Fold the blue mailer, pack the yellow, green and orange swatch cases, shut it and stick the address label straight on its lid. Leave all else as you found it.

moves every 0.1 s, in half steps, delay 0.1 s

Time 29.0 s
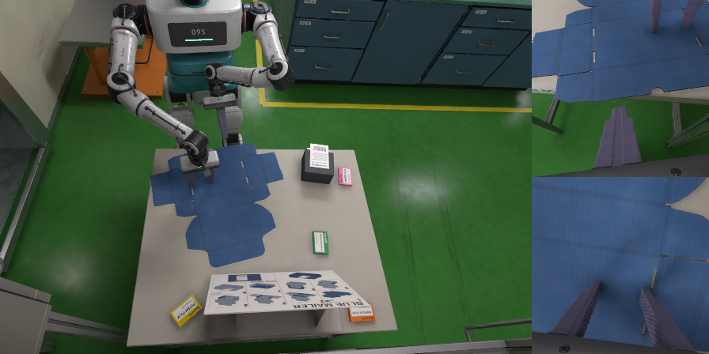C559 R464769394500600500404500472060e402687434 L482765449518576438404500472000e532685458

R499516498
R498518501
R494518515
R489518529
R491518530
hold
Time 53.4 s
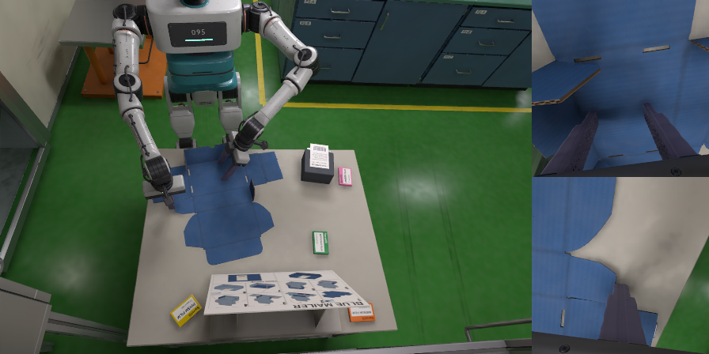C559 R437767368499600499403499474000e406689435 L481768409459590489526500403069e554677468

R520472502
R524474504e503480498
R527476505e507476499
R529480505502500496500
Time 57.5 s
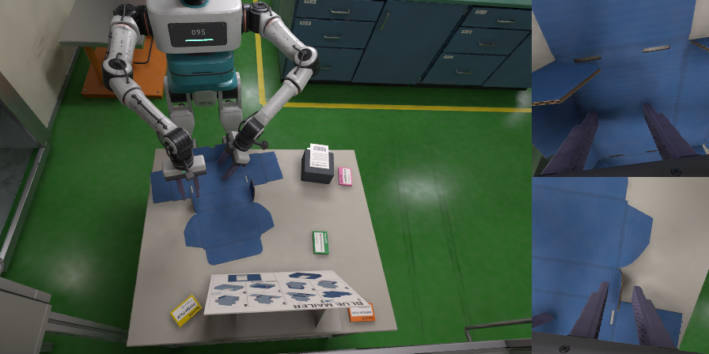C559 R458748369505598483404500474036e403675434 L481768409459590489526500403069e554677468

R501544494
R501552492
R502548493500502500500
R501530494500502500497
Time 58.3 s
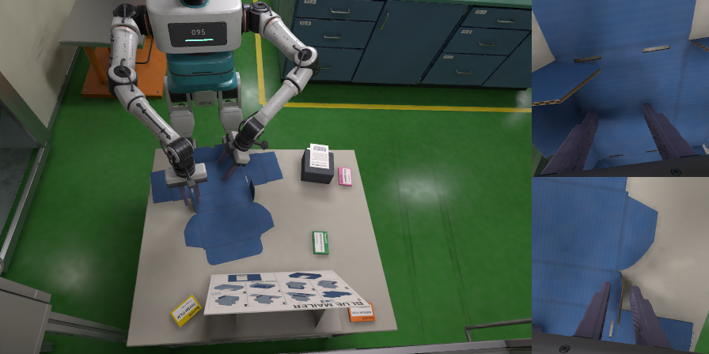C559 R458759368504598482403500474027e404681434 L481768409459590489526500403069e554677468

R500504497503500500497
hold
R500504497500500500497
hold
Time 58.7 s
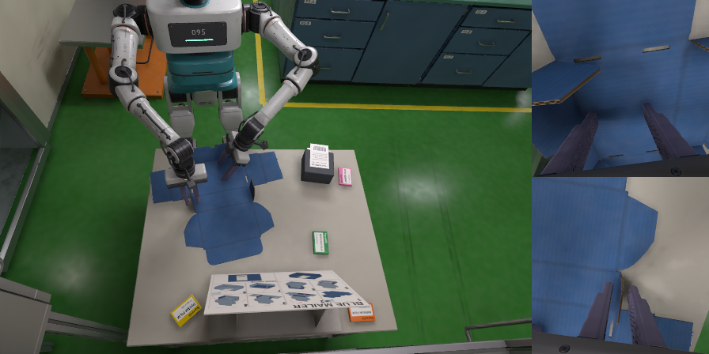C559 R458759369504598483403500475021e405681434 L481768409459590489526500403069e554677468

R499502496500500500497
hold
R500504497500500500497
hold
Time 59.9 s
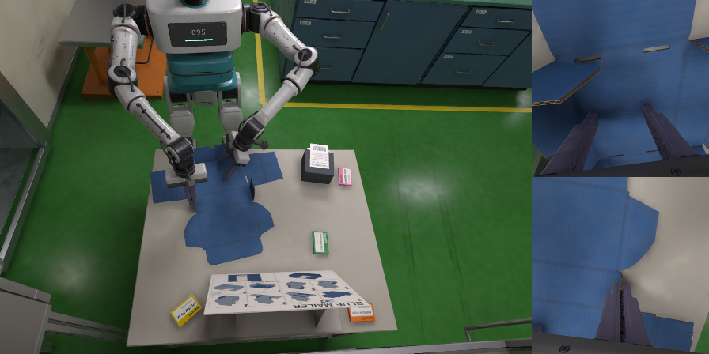C559 R458759369505598483403500474002e405681434 L481768409458590489526500403069e554677468

R498504497501500502497
R499502498500500500500
R496496508497500500500
R493488523494500499507
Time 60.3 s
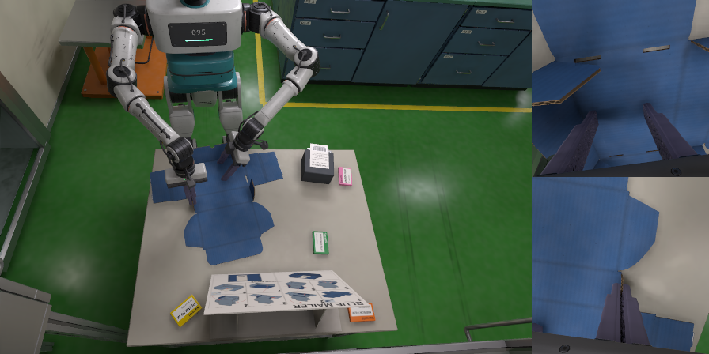C559 R458759369505598482403500474002e404681434 L481768409458590489526500403069e554677468

R492484535496500501500e449466499
R493482543499498498500e454468500
R498484550502494499500e457476503 L507530499500496497503
R498490550502494499507e462478504 L507530499500496497503
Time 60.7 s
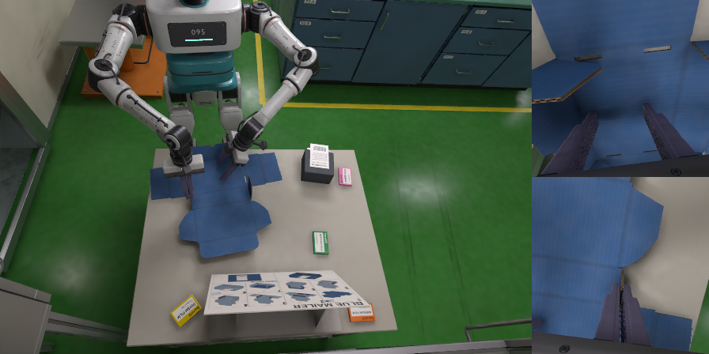C559 R455756374505596473403499477003e392675434 L480768409458590490525500403068e554677468

R498500550500496497500 L507530499500498497503
R498510550499496496500
R497520548499496496500
R497528548500496497500
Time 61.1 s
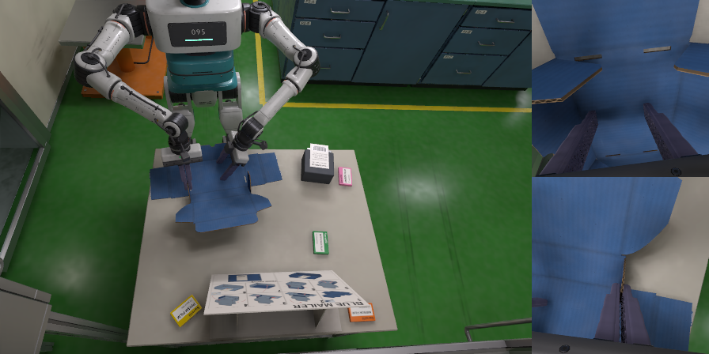C559 R453755383507594468403499476003e384671435 L480768409458590489525500403070e554677468

R499534544502496499500
R499540541500496500500
R498546537502496499500
R499548531
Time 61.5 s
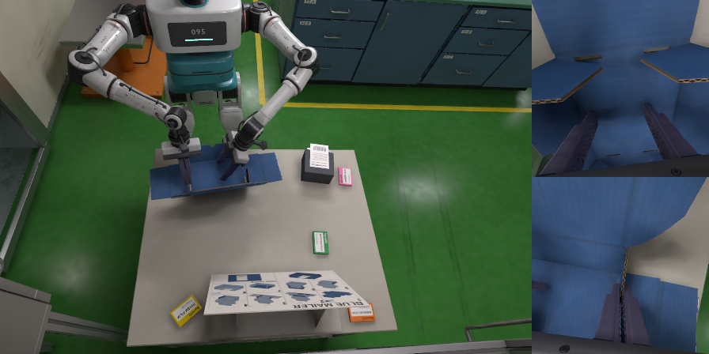C559 R451760390508593463403499476003e379671436 L480768409458590489525500403070e554677468

R503536520
R506522511
hold
hold
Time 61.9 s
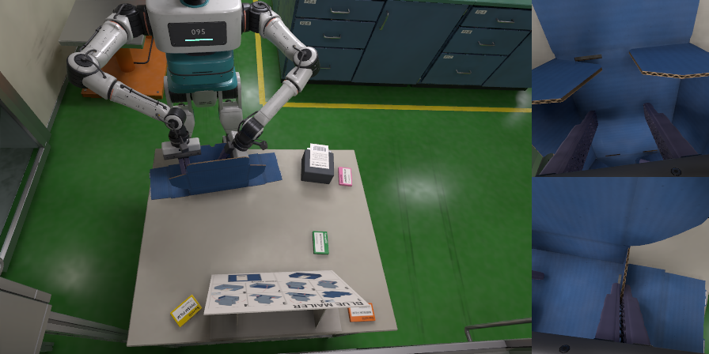C559 R451764392509593463403500476003e378674436 L480768409458590489525500403070e554677468

R507514505503496500507 L517492505502502496500
L525456509502504496507
L525422509499504496500
R501508504 L528416513501504489530
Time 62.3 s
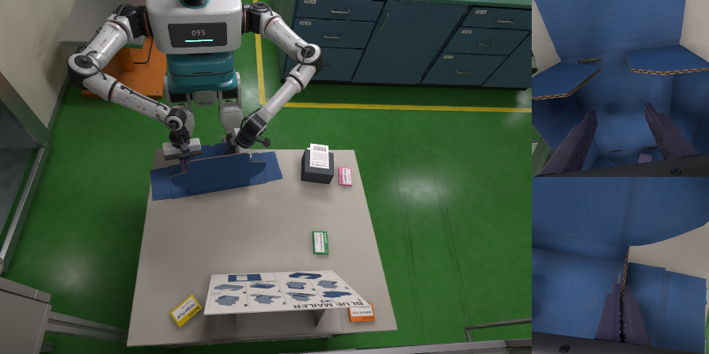C559 R451764393509593464403500475002e378674436 L484761410459591491523500403071e556675470

L542426515504504479500
R501508504503500500507 L556440520508502471536
L570464521508500468500
L573488519508500471500
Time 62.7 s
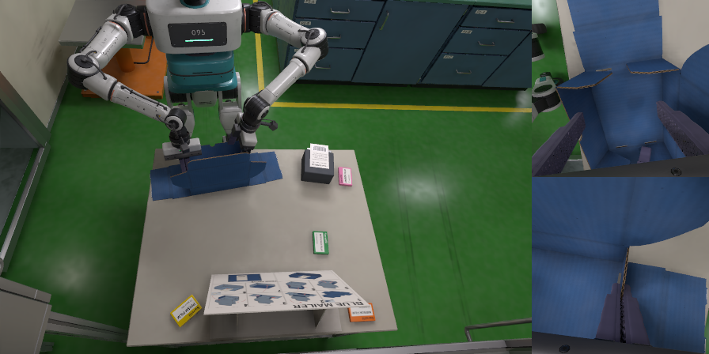C559 R451764393509593464403500475002e378674435 L497746415478597495522499402108e558660474

L547510511506500482500
L515522503502500493500
L500528500
L499526498500500500484e492504493
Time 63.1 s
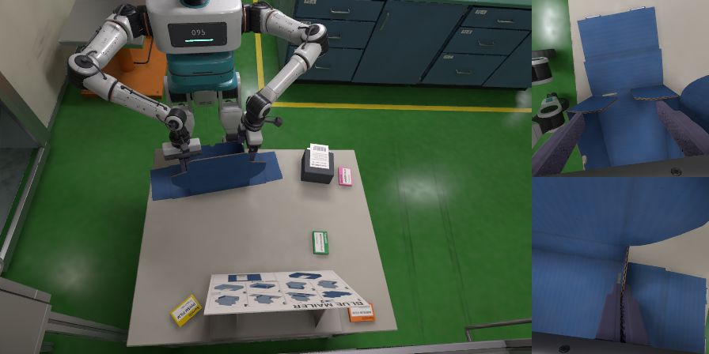C559 R451764393509593464403500475002e378674436 L503749416486599497522500402108e557660474

Re504496499 L501518494e492502493
L503514490500500500471
L503518488
L503520488499500498479
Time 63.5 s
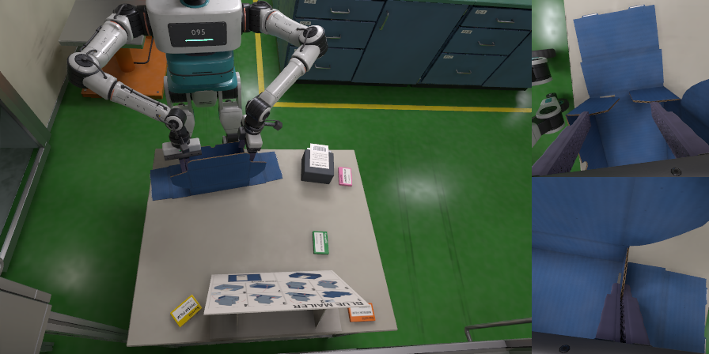C559 R451764393509593464403500475002e378673436 L503751414486599498522501402079e556661472

L503520490
L502520493500500500491
L502524496
L503524495500502500493
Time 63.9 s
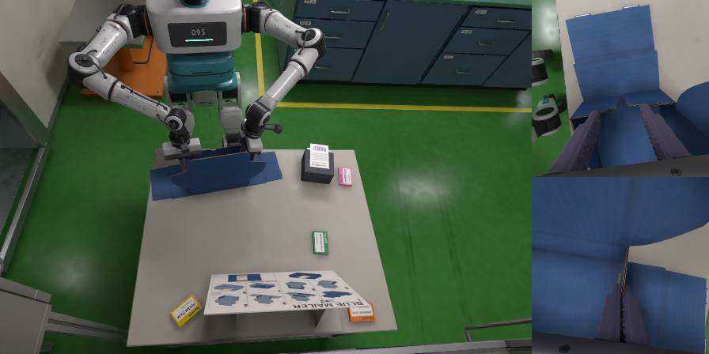C559 R451764393509593464403500475002e378673436 L503753413486599497522500402060e555662471

L505530493
L505532496
L505532496
hold
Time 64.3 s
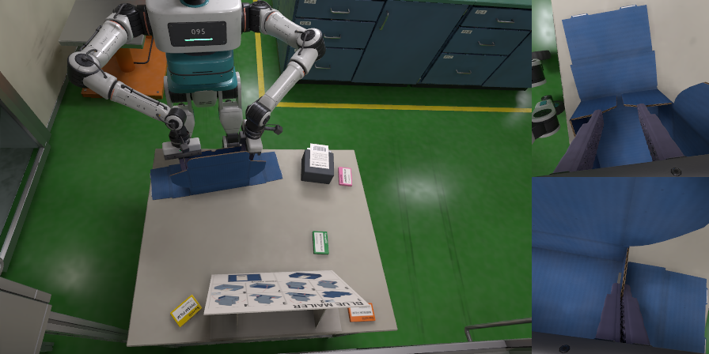C559 R451765393509593464403500475002e378673435 L504753412487599496521499402052e555662471

hold
R503506500503498500520
hold
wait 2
R501502494
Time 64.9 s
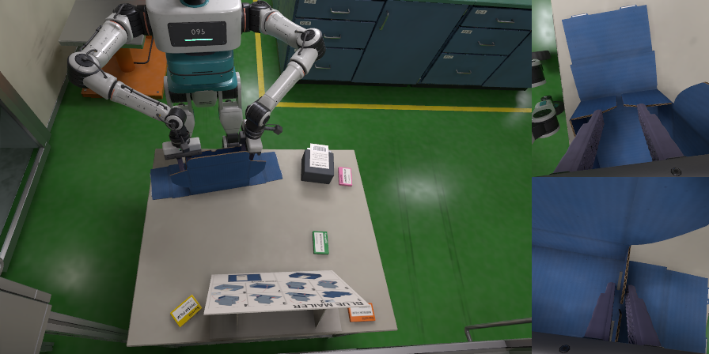C559 R451765394509593464403500474022e378673435 L504753412487599496521499402052e555662471

hold
R497478502503500500500
R489436519504502502500
R466418522510504503488 L504532499
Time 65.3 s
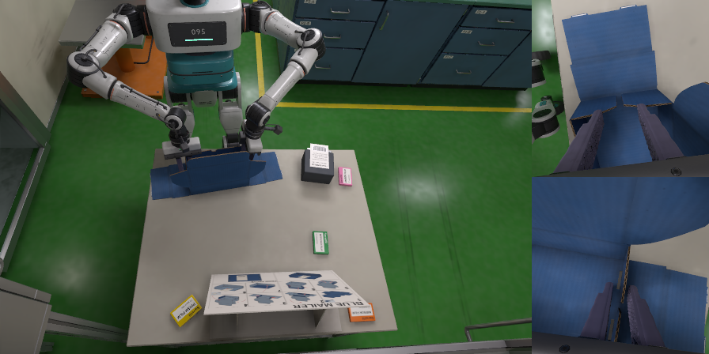C559 R450761395509593466403500474022e376670436 L504753412487599496521499402052e555662471

R433432512521506507500
R408460496529506508485e446480522
R398490483531504507500e448496521
R393512474529502508494e458512515
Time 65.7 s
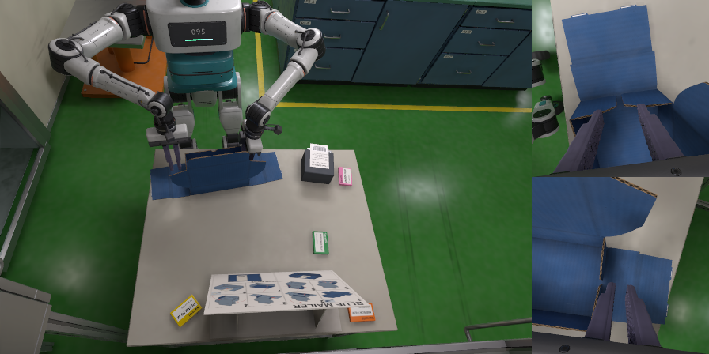C559 R437748398505597477403500478006e367665440 L504753412487599496521498402052e555662471

R394526471528500506500e469522509
R408548473522500506500
R428574473514500505500
R454570480
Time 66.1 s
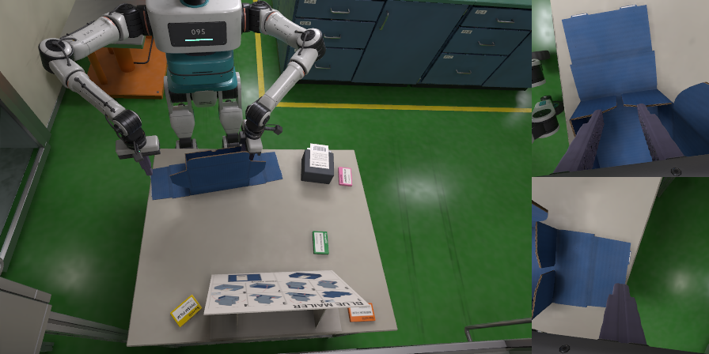C559 R415753393501600497402501478000e359670443 L504753412487599496521498402052e555662471

R480536490
R498508494
hold
R502502496501500502500
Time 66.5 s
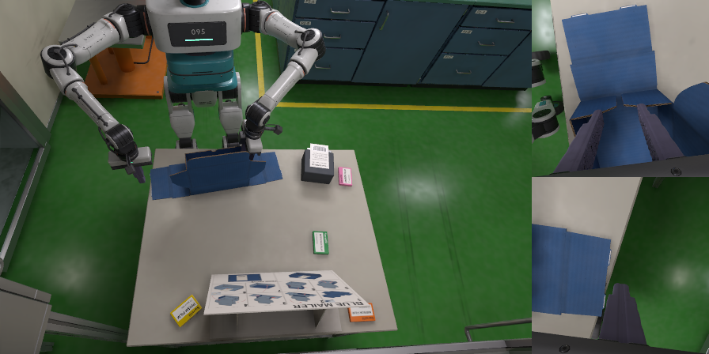C559 R408762391500600499402500478000e358674443 L504753412487599496521498402052e555662471

hold
hold
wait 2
R505504496
hold
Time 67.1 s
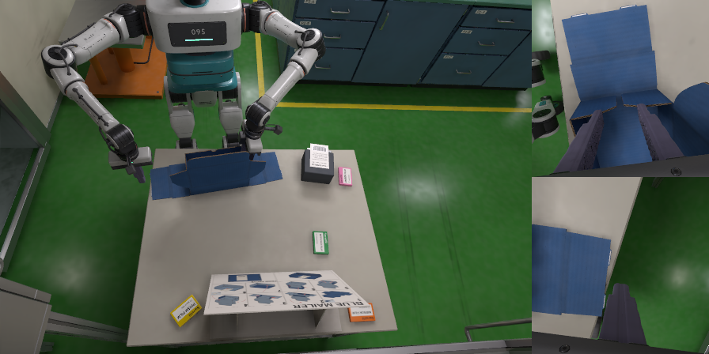C559 R408761391500600500402500478000e358674442 L504753412487599496521498402052e555662471

hold
hold
R507518492
R511532489500498500500
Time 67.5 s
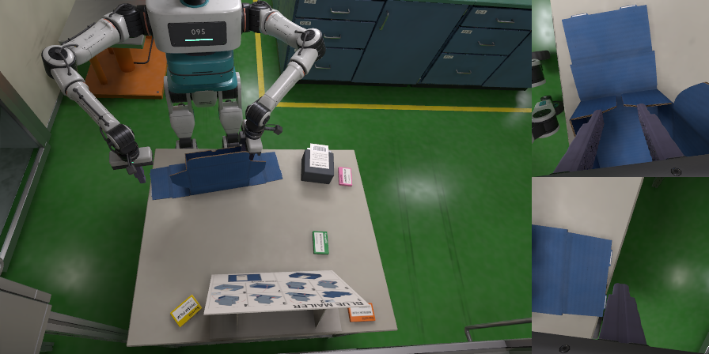C559 R409762391500600500402500478000e359675442 L504753412487599496521498402052e555662471

R513540490
R513536495
R513524497
R514508499e512494496
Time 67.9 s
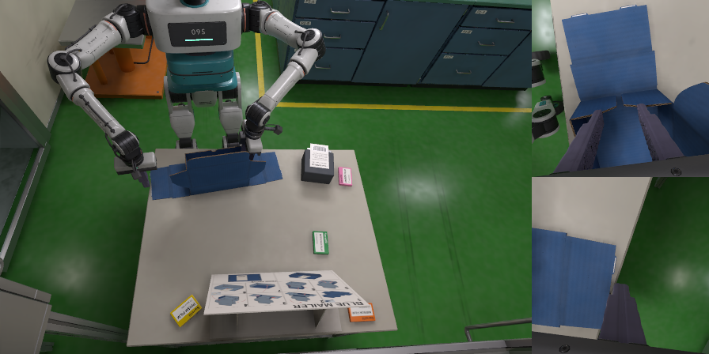C559 R411769390500600499403500477000e362678440 L504753412487599496521498402052e555662471

R512492499 Le499514496
R509478498e498486501
R513470500
R517468502 L504532502504500502500
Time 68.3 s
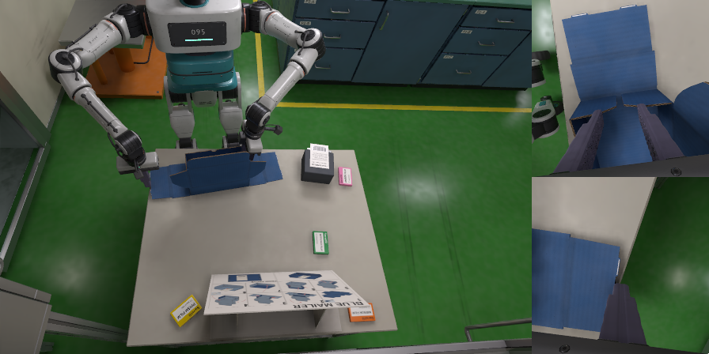C559 R413767390499600499403499478000e363676440 L504753411487599496521498402052e555662471

R525460503
R531462504
R538466506
R538474506
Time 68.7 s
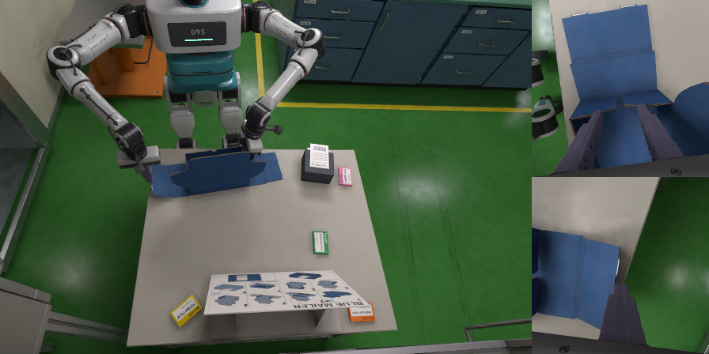C559 R416758391499600499402499478000e363672440 L504753411487599495521498402052e555662471

R506494498
R469518489 L504532502
R459540486
R467548487e488514504
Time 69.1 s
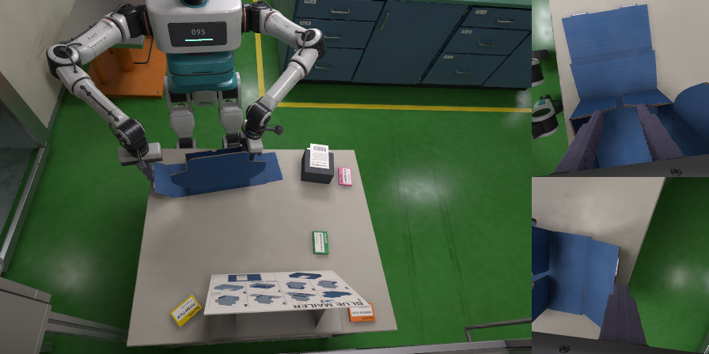C559 R416756391500600499403499477000e363672440 L504753411486599495521498402052e555663471

R482532494e496506501
hold
R500504497
hold
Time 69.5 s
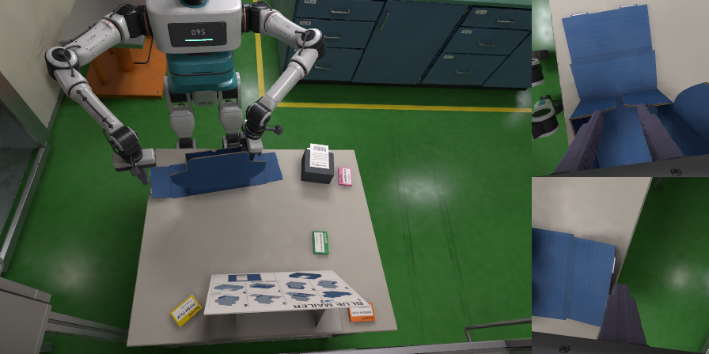C559 R411762390500600499403500477000e361674441 L504753411486599495521498402052e555663471

hold
hold
R502526499
R504546502
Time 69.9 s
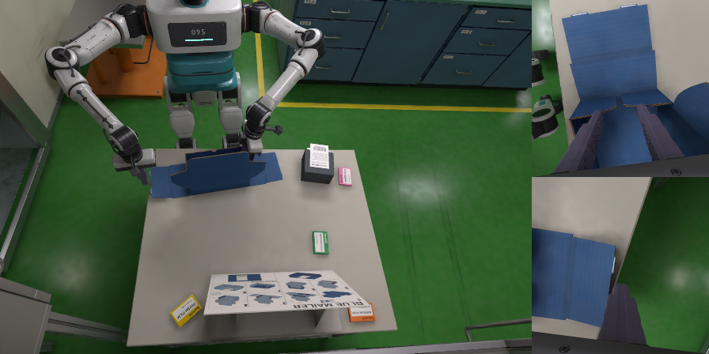C559 R411764390500600499403500477000e361675441 L504753411486599495521498402052e555663471

R511536504
R518508504
R525478503
R534456504
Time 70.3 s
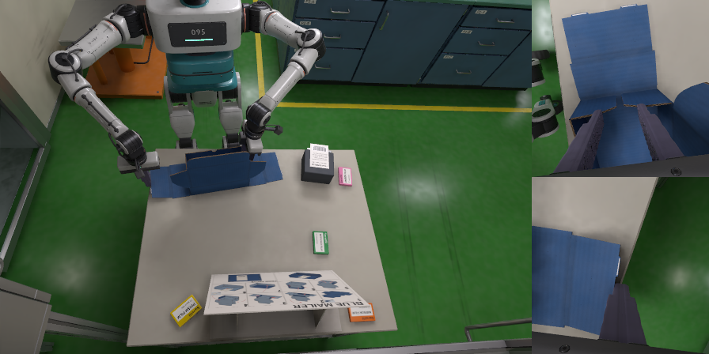C559 R413768391499600499403499478000e362677440 L504753411486599495521498402052e555663471

R546456507502500499500
R553470509
R559486510
R561496510e533492490
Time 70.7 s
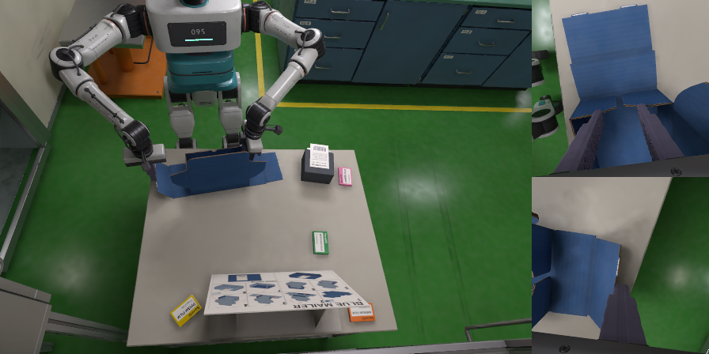C559 R421758393499600499402499478000e365673439 L504753411487599495521498402052e555663471

R552486508e529486492
R545472508e526480495
R547468509
R553470509502500499522
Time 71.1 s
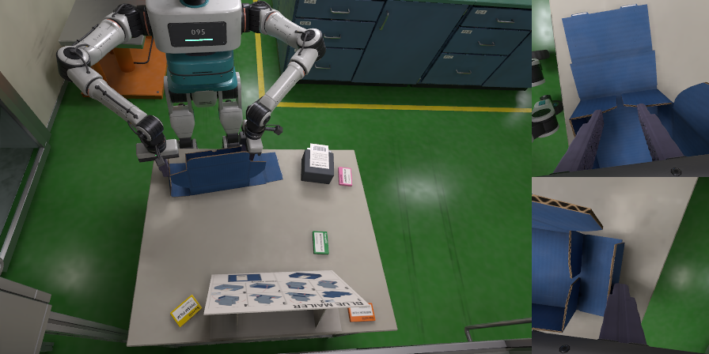C559 R432754395499600499402499478000e372670437 L504753411486599495521498402052e555663471

R550476509
R546484507500500500540
R542494505500500500540
R541504506502498499540
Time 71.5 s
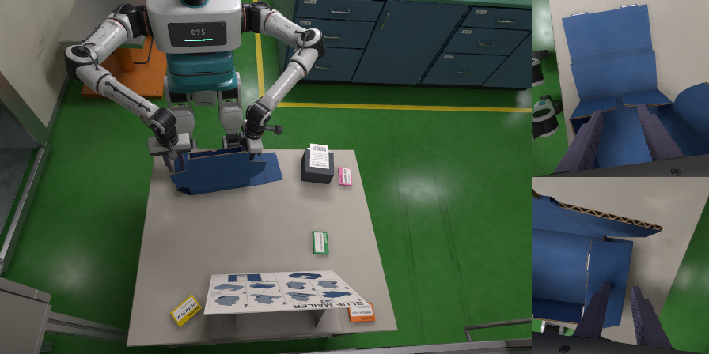C559 R442748398499600499402499478042e379668436 L504753411486599495521498402052e555663471

R541514506502500499523
R538518506
R524514502
R509508498
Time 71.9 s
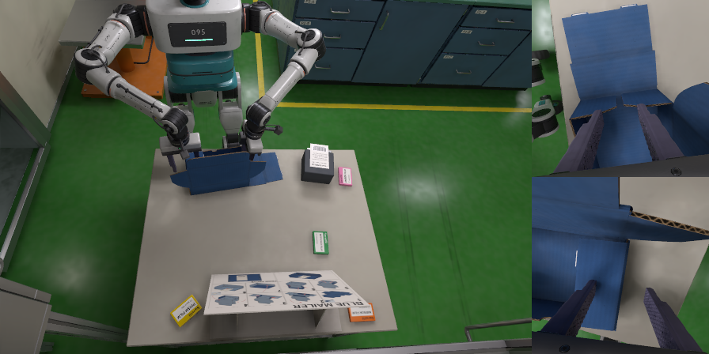C559 R450750399500600500402500478073e385669435 L504753411486599495521498402052e555663471

hold
hold
R503516495492500499500
R506528495480500498490e487490503
R506530495473500495500
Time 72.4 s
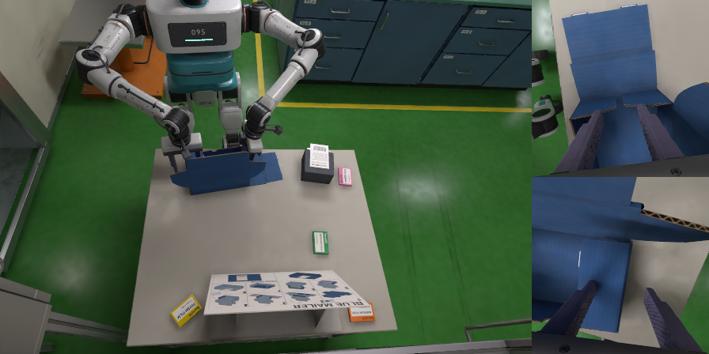C559 R451752399501600495402500478073e385668435 L504753411486599495521498402052e555663471

R509528495469500493481
R508528494465500492500
R506528495463500491494
R503530495460500491500
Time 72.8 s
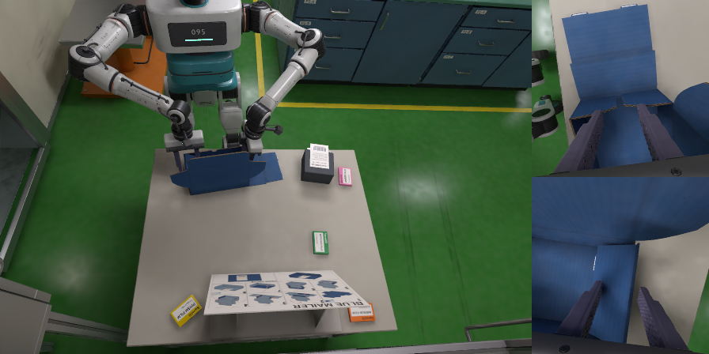C559 R453757399507595469402500478048e380667436 L504753411486599495521498402052e555663471

R502530493458500492494
R498530491457500490500
R498526491460500491491
R497516492477500493500e500524497
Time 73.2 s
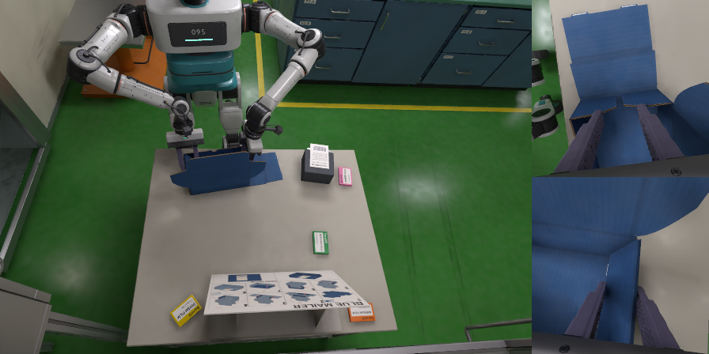C559 R453762399512581443402499478042e379671436 L504753411486599495521498402052e555663471

R495506491493500498487
R493500491
R495498494500500500490
R491500492500500500490
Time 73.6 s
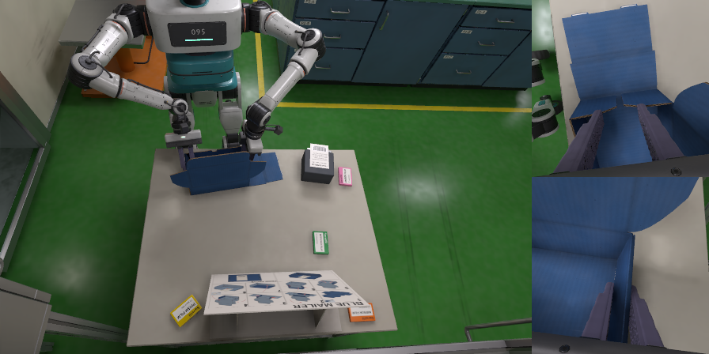C559 R452764398515574435402500478020e379674435 L504753411486599495521498402052e555662471

R494502492500500500493 L501526504503502500494
R495502494500500503493 L489492511503512500500
R498500494500500503495 L473458521500528500474
R499500498500502500500 L451450515491548502500
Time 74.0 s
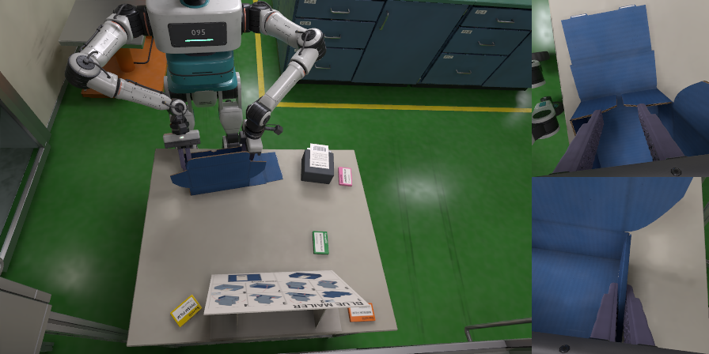C559 R450764397515574435403500477009e377674436 L503752412487599496518499402054e555662472

L441466506487564503470
R502504499 L435486498486570501500
R502506499 L433494489486572501497e467504477
R500508500 L428496480486572501500
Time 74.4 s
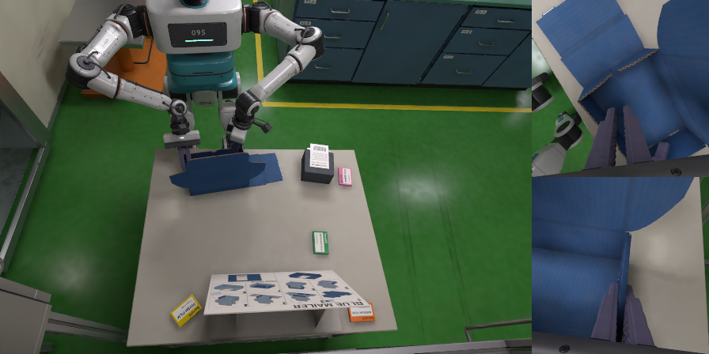C559 R450764397514574435402499478008e377674436 L491745414484599494474490404011e552660470

R500510500500500500509 L427498468486570501500
L428502463486570501500
L428504460486572501494
L423506456486570501500
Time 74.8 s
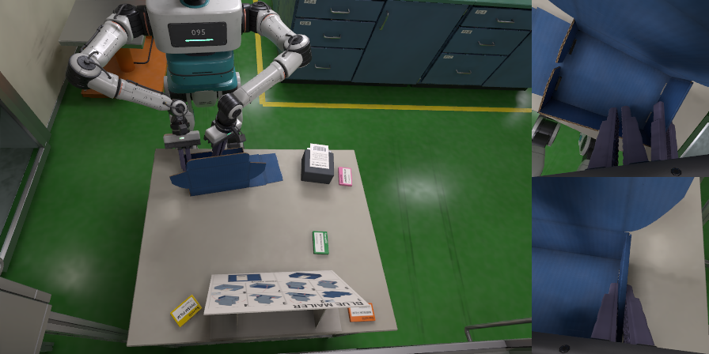C559 R450764397514574434402499478008e378674436 L475744408480598494428481434006e541664463

L419508454486566501500
R498510501 L413518451488546501500
L417528453493522501500
L447536471
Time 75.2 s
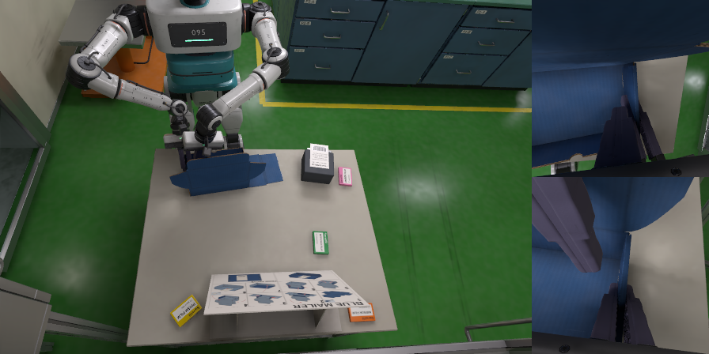C559 R450764397514574434402500478009e378674436 L454747397476597495406476477000e516675456

L484536490
L502522496
L503514498500500500500
hold
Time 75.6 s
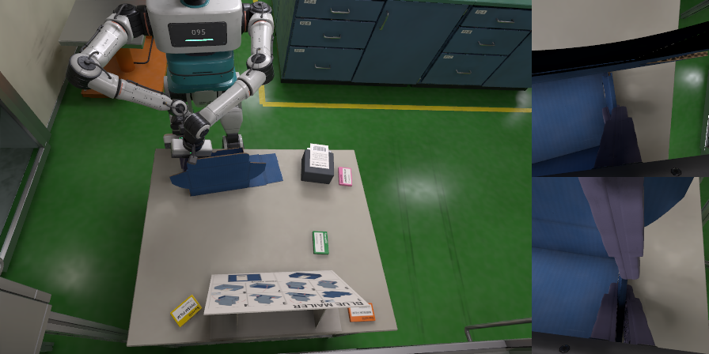C559 R450764397514574434402499478009e378674435 L449751395476597494405475479000e513677456

hold
L506522498
L507528499
L507536499
